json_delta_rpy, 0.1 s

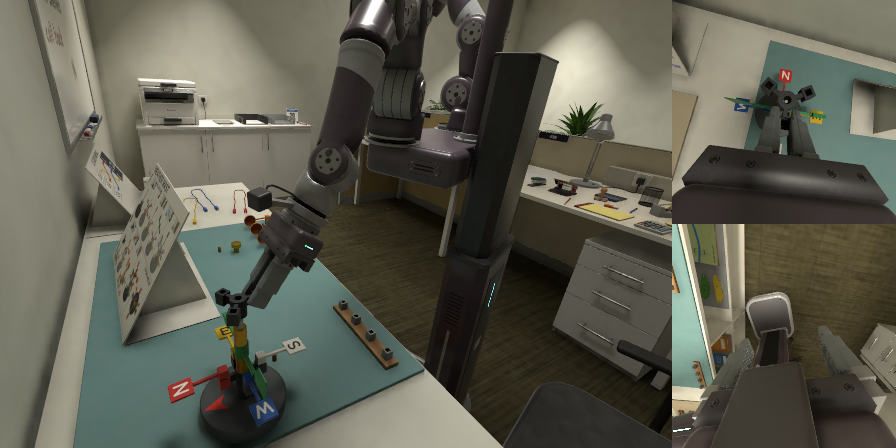R 304 -171 343, 0 0 -100, 0 -100 0, 94. L -8 643 222, 17 54 -83, 95 -30 0, 15. Base. Camera -360 903 528, 58 -72 -39, -76 -65 6

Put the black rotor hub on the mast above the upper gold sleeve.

{"left": {"position": {"x": -0.4, "y": -0.2, "z": -2.6}, "grip": 0.00}}
